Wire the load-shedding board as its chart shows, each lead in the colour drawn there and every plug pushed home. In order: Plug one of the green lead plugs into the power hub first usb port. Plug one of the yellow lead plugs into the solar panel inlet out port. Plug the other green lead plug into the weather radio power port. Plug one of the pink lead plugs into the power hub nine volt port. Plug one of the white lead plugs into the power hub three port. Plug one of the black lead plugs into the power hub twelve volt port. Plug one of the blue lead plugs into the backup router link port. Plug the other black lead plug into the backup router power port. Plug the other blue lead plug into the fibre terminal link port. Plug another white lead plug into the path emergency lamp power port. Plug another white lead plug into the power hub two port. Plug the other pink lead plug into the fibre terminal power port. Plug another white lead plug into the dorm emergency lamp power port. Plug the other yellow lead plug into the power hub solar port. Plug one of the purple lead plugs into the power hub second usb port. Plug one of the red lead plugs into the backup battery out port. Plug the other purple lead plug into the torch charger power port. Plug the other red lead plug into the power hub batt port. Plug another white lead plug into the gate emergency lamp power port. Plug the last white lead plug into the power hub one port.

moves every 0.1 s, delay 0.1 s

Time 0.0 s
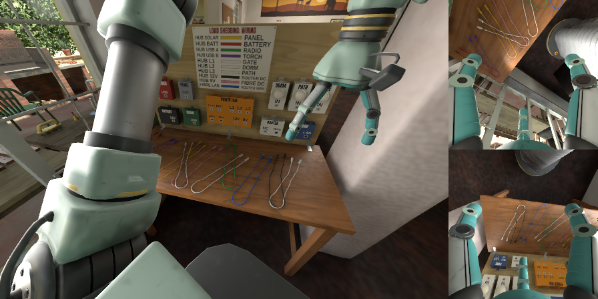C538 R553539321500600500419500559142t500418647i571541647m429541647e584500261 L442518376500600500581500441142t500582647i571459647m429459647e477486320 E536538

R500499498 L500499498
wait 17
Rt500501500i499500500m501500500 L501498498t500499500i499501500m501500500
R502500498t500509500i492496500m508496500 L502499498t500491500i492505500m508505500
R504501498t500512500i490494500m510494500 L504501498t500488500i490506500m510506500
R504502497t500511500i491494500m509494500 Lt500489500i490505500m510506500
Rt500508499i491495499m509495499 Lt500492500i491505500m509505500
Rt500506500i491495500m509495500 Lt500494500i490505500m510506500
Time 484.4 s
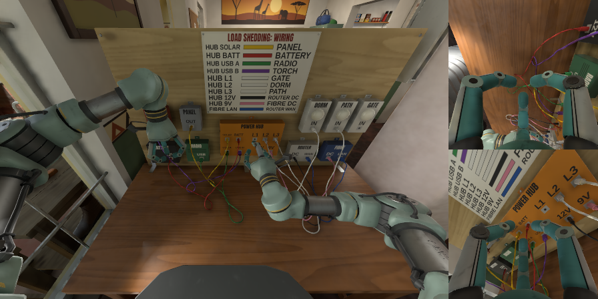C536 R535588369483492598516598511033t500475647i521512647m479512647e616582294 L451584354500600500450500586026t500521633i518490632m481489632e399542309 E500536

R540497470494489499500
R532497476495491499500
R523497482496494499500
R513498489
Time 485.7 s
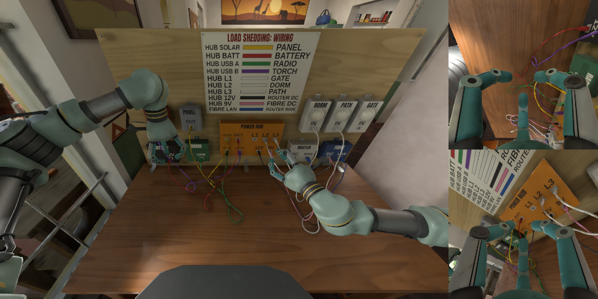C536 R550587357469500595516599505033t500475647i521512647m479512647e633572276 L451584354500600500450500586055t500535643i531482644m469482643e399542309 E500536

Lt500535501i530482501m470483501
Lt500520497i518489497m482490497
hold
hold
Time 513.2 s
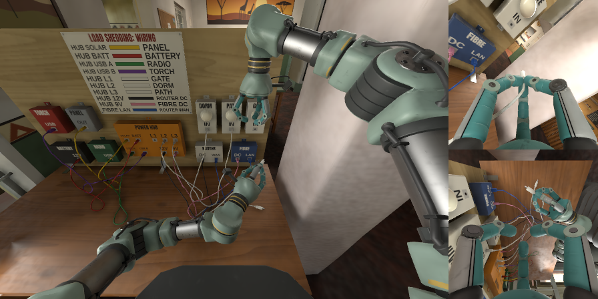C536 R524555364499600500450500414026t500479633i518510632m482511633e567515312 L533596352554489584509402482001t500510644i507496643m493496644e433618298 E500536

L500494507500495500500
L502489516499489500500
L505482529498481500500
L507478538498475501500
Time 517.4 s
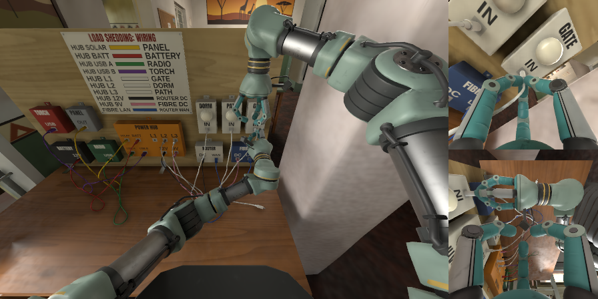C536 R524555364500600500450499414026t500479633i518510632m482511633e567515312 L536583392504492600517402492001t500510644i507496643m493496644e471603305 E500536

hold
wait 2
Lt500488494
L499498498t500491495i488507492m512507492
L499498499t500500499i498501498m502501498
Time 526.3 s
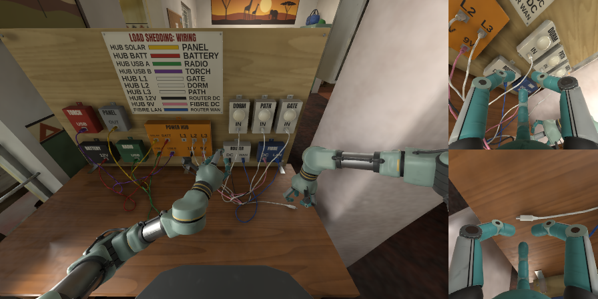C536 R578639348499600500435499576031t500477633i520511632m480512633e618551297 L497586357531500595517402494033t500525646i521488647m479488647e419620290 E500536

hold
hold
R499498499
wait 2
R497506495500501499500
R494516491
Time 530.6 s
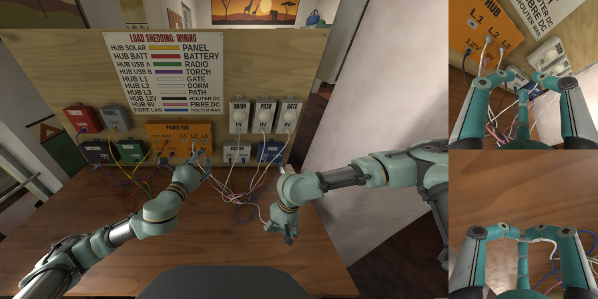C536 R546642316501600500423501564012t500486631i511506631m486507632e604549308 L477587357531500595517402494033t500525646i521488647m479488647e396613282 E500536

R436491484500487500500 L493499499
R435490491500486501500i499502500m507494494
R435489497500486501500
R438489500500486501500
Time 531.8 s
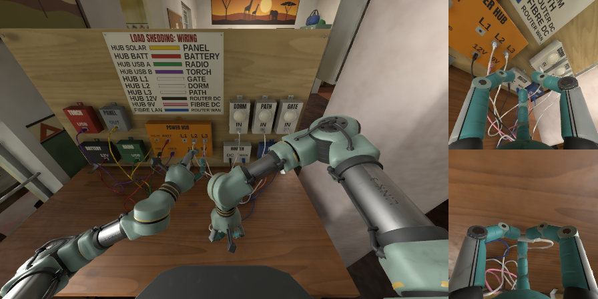C536 R502636312501600500407501536012t500486631i511506631m487506631e564545322 L474587357531500595516402494033t500525646i521488647m479488647e395613281 E500536

hold
hold
L501498499
R502500499 L502498499
R503500499
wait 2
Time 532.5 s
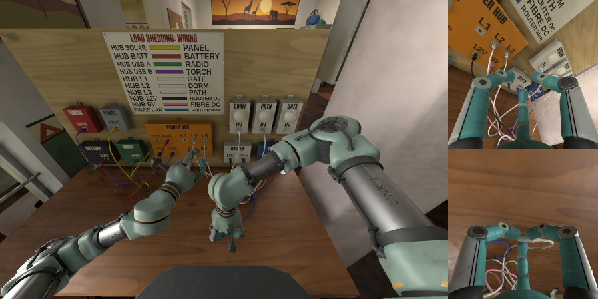C536 R502636312500600500407501536012t500486631i511506631m487506631e564546322 L475587357531500595516402494033t500525646i521488647m479488647e395613281 E500536

Ri498500499m507496495
hold
hold
R501489501500496500500
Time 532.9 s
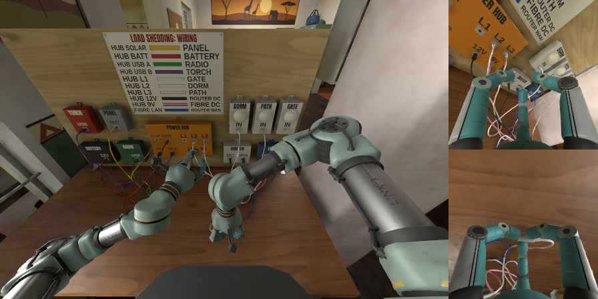C536 R502636312500600500407501536012t500486631i511506631m487506631e564546322 L475587357531500595516402494033t500525646i521488647m479488647e395613281 E500536

R501477503500493500500
R502462506500488500500
R503452508500484500500e512472493
R503443511500481501500e515470491
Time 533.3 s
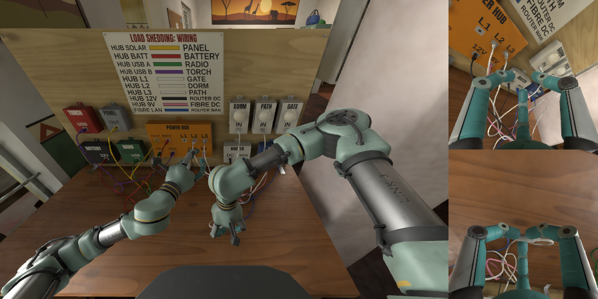C536 R503626314500600500403501524012t500486631i511506631m487506631e566538321 L475587357531500595516402494033t500525646i521488647m479488647e395613281 E500536

R505439513500479501500e517471490 L503498498
R510440519500477501500i497500498m508496495 L510497496500501500500
R518445525499475500500t500503498i496499497m508495494 L520497493500502500500
R527457534499474500500t500504498i495499497m509495494 L533497489500503500500
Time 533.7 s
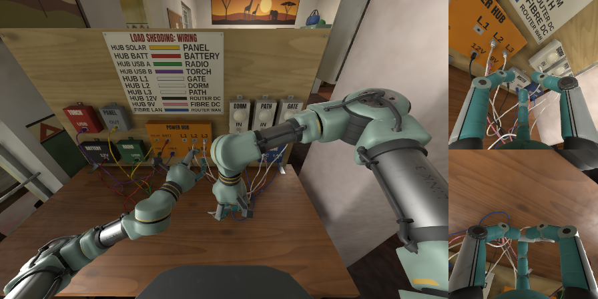C536 R506606321500600500400500498012t500486631i512506631m487506631e574528317 L477586356532500595516401494033t500525646i521488647m479488647e397614282 E500536

R534469540499473500500 L544497486500503501500
R540481545500474501500 L553496483500504500500
R543490547500475501500 L558496481500504500500
R544494547500476500500 L559495480500504500500
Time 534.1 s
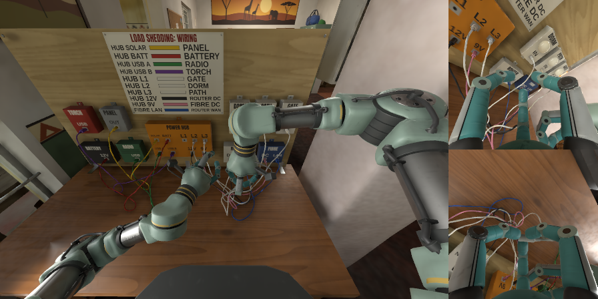C536 R518597336499600498405498467011t500487631i512506631m487506631e585531314 L493586351536500593516402494033t500525646i521488647m479488647e412619288 E500536

R544497547500477500500 L559495480500504500500
R541497544500478500500 L559496480500505500500
R538497540501480500500 L557499481500505500500
R530497532501483500500 L553505485
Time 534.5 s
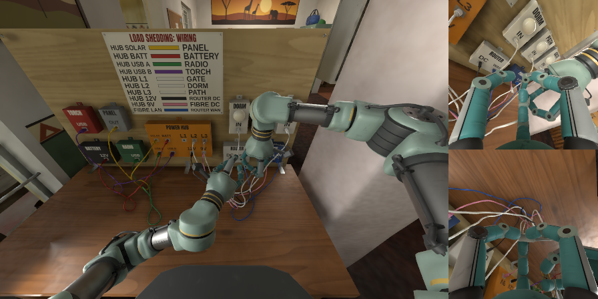C536 R532597351499600497417497444011t500487631i512506631m487506631e591538313 L514585345541500591516402493033t500525646i521488647m479488647e432624291 E500536

R522497523501488500500 L545512488500503500500
R512498513500493500500 L534516493
L522516497
L511511499
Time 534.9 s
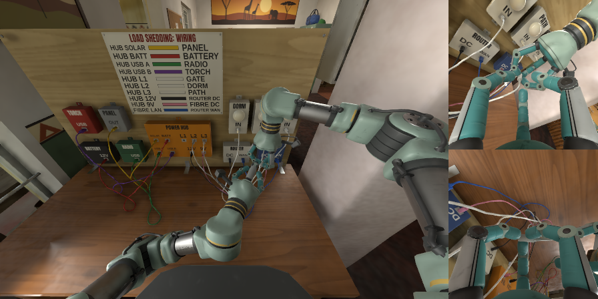C536 R538597358499600497424497435011t500487631i512506631m487506631e592540313 L527590342543500590516402493033t500525646i521488647m479488647e442626290 E500536

hold
R499499498501500499500
hold
hold
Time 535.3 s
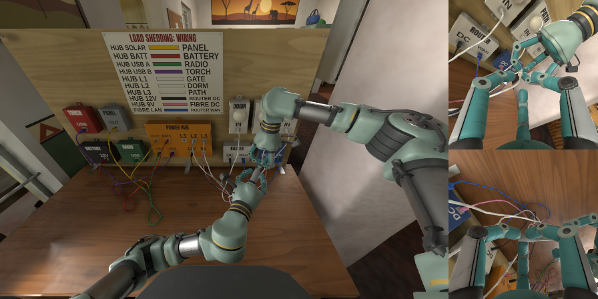C536 R538597358499600498424498435011t500487631i512506631m487506631e592540313 L528591342543500590516402493033t500525646i521488647m479488647e443627289 E500536

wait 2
R498498499
R497498499 L497498499
hold
R497498499m509494493
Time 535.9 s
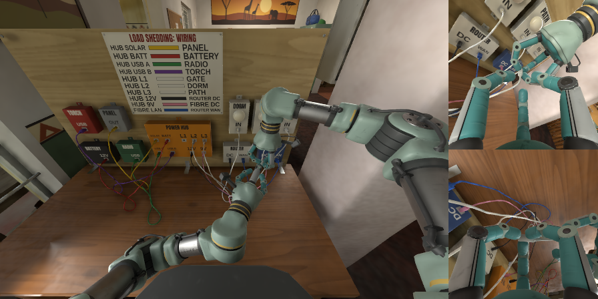C536 R537597358499600498424498435011t500487631i512506631m487506631e592540313 L528591342543500590516402493033t500525646i521488647m479488647e442627289 E500536

hold
L499499499
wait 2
L503503504t500496501i495503500m505503500
L507506510499500501500
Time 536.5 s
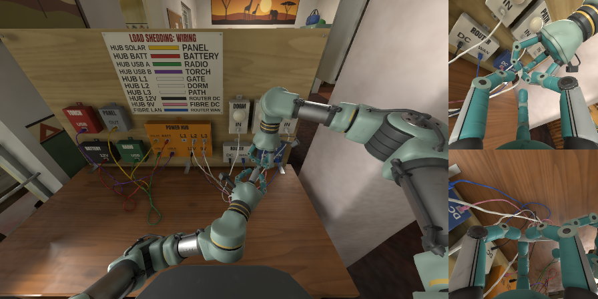C536 R537596358499600498424498435011t500487631i512506631m487506631e591540314 L528591342543500590516402493033t500525646i521488647m479488647e442627289 E500536

L509507515498501501500t500495500m505503499
L510506516t500498499i498501499
L508504515t500494498i493504497m507504497
L507501513t500497500i498501500m501501500
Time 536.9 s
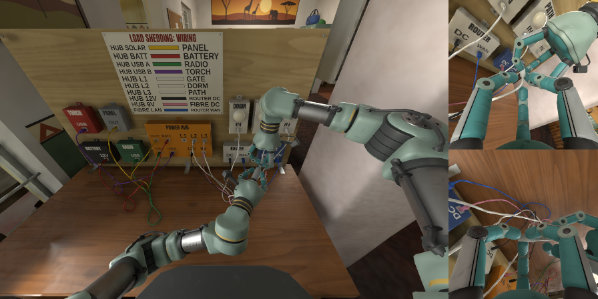C536 R537596358499600498424498435011t500487631i512506631m487506631e591540313 L531594348544502590517402494022t500519646i516491646m484491646e444625292 E500536

L504499508t500495498i493504497m506504497
Lt500500501i502499501m498499501
Lt500501501
Lt500499501i500500502m500500502
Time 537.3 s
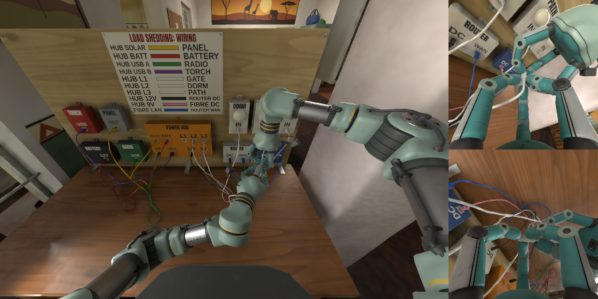C536 R537596358499600498424498435011t500487631i512506631m487506631e591540313 L533595351544502590517402495013t500516646i512493645m487493645e444623293 E500536

Lt500496500m502501501
Lt500495500i497502500m504502500
Ri494500497 L499499499t500498500i497502499m503501499
Lt500493497i491506495m509505495
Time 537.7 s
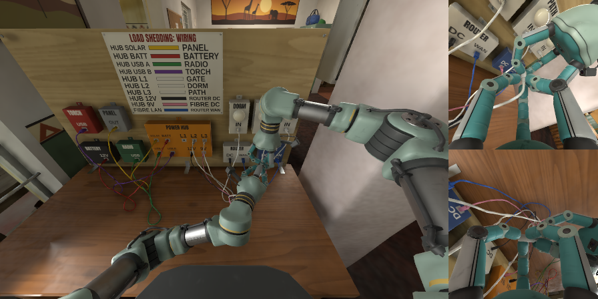C536 R537596358499600498424498435011t500487631i512506631m487506631e591540313 L533595351544502590517402495010t500512646i511493647m489494646e444623293 E500536

Lt500498499i497502499m503502499
Lt500493496i492505495m508505495
Rt500503499m508494494 L500499501t500489494i487507492m513508492
L501499503t500487493i484509490m515509490
L501498503t500487493i484509489m515509490
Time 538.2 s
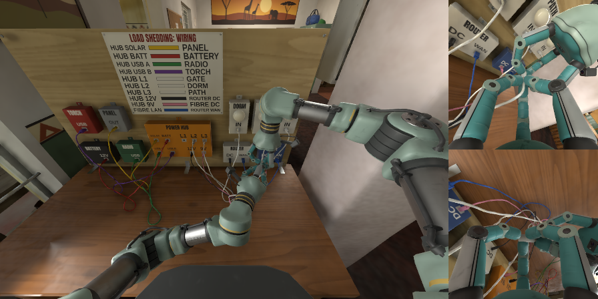C536 R537596358499600498424498435011t500487631i511506631m487506631e591540314 L533595351544502590517402494002t500510645i507496644m493496644e444623293 E500536

Lm515509490
Rm509494493
Lt500487493
L500499500
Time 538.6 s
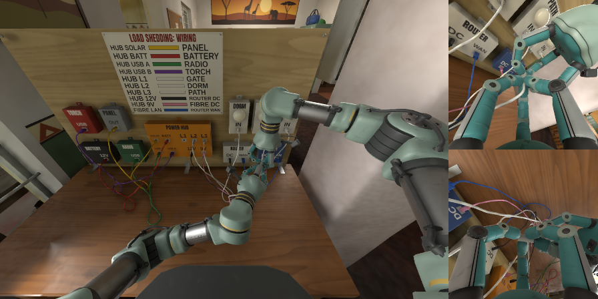C536 R538597358500600498424498435011t500486632i511505631m487505631e591540313 L533595352544502590517402494001t500509645i507496644m493496644e444623294 E500536

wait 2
Rt500502499i497501499m505497497
Rt500501500i499500500m501500500
Rt500498500i501501500m499501500
Rt500497500i503502500m498502500
Rt500496499i504503499m497502499
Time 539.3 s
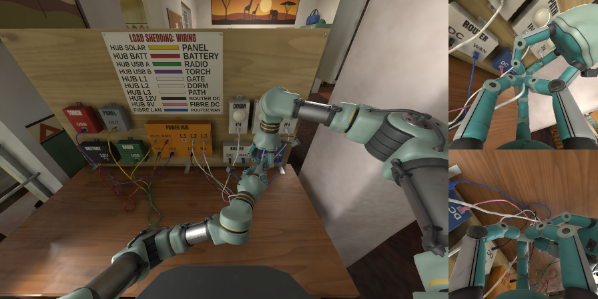C536 R537596358499600498424498435014t500484632i512505631m486506632e591540313 L533595352544502590517402494001t500509645i507496644m493496644e444623294 E500536

Rt500497500i504503500m497502500
Rt500497500
Rt500499500i502501500
Rt500499500i502502501m499501501
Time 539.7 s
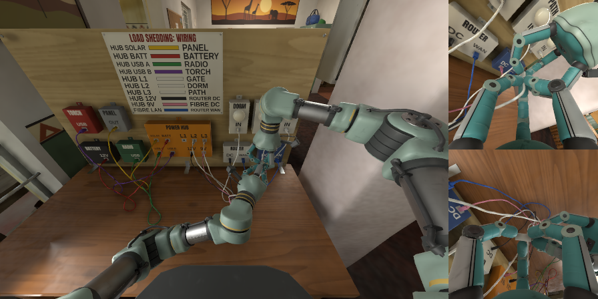C536 R537596358499600498424498435022t500480632i516508631m483508631e591540313 L533595352544502590517402494001t500509645i507496644m493496644e444623294 E500536

Ri502502501m499502501
hold
Ri501501501
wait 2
R503495502
R506490506
R508480507
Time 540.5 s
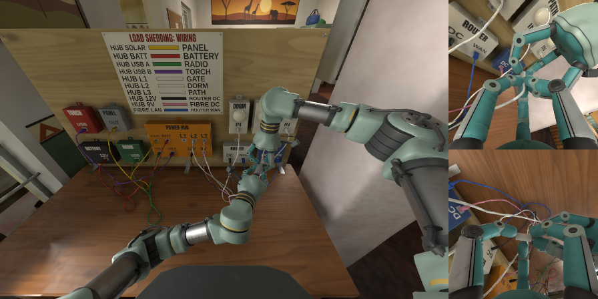C536 R538596358499600498424498435025t500480632i518510632m482510632e591539313 L533595352544502590517402494001t500509645i507496644m493496644e444623294 E500536

R510472505500499500500
R515468498500492500500
R521471492501485500500 L497498499
R523481487502480500500 L490494497500498500500
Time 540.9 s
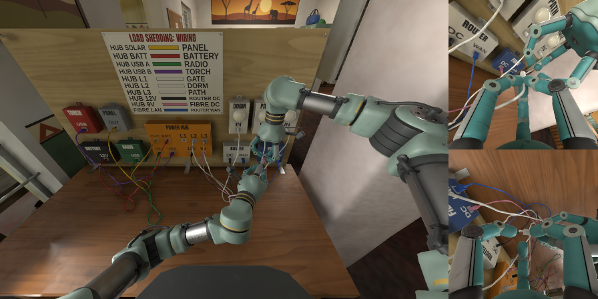C536 R542587360499600498427498431025t500480632i518510632m482510632e594535311 L533595352544502590517402494001t500509645i507496644m493496644e444623294 E500536

R523491484502479500500 L480490496501496500500
R518498485501481500500 L467485495501493500500
R514500488500486499500 L456481494502491500500
R507500493500491499500 L446481495502489500500
